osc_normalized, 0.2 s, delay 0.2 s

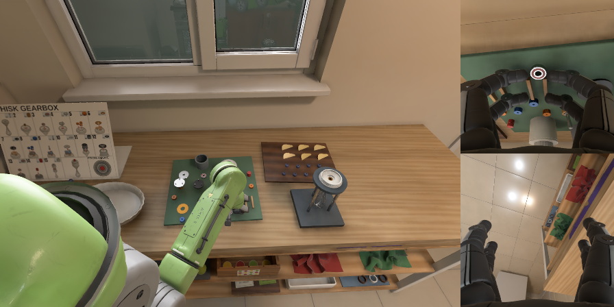R 473 -426 185, 0 0 -100, 64 77 0, 126, tips 18 -74 147, 18 74 147, -18 74 147, -18 -74 147. L 465 231 17, 24 10 -97, -41 91 0, 23, tips 19 19 131, 18 -20 131, -18 -19 131, -18 19 130. Base. Head 28 46. Camera 104 37 712, 61 33 -72, 47 -88 0

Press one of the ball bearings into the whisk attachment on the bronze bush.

[0.000, 0.000, 0.000, 0.000, 0.000, 0.000, -1.00, 0.000, 0.000, 0.000, 0.000, 0.000, 0.000, 0.000, 0.000, 0.000, 0.000, 0.000, 0.000, 0.000, 0.000, 0.000, 0.000, 0.000, 0.000, 0.81, 0.000, -0.014, 0.001, 0.000, 0.017, 0.000, 0.000, 0.017, 0.000, 0.000, -0.017, 0.000, 0.000, 0.000, 0.000, 0.000, 0.000]
